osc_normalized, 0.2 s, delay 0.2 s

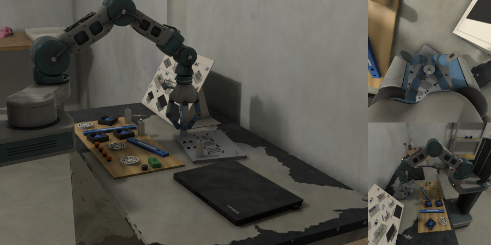R 625 60 54, -1 0 -100, 90 -44 -1, 20, tips 0 -20 156, 19 0 156, 0 19 157, -20 0 156. Base. Camera -310 -1391 641, 51 80 -32, 84 -54 1

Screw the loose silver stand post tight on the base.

[0.000, 0.000, 0.000, 0.000, 0.000, 0.000, 0.56, 0.000, -0.052, 0.002, 0.054, 0.000, 0.002, 0.000, 0.055, 0.002, -0.052, 0.000, 0.002, 0.000, 0.000, 0.000]
